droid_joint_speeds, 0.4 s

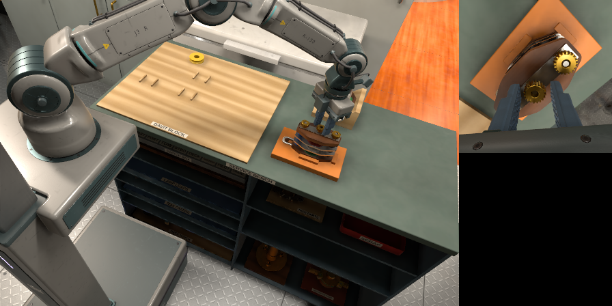R joints 47 62 -22 58 22 63 156, 428 -567 934, 0 0 -100, -69 -73 1, 33. Torso joints 586. Base. Camera -315 -535 1585, 62 20 -76, 38 -92 7

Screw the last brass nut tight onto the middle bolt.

[0.13, -0.03, 0.29, -0.02, -0.27, -0.02, -1.37, 0.70, 0.000, 0.000, 0.000, 0.000]
